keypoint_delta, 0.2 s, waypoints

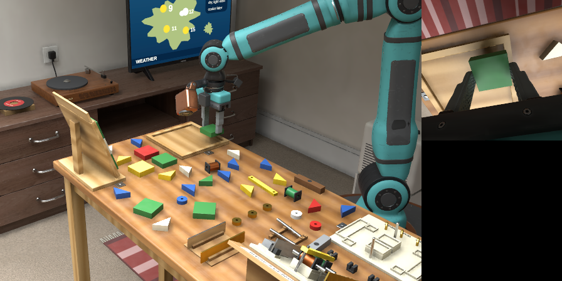R 24 643 1499, 0 100 -1, 66 -1 -75, 52. Base. Camera 702, 1 42 91, 100 -3 0

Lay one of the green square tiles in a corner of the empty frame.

R499507504506499493494500508 B500500500
